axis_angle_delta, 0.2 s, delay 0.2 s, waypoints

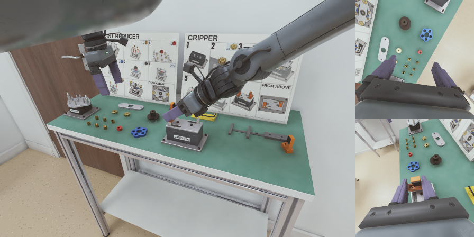R 450 67 100, -2 80 -60, 100 -2 -7, 36. L 458 291 169, 4 -13 -99, -97 -24 -1, 94. Base. Camera -35 -183 415, 77 36 -52, 39 -92 -5

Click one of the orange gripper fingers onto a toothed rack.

right position: 0.0 0.0 -0.4; gripper: 0.0
left position: 0.0 0.0 0.0
base: 0.0 0.0 0.0
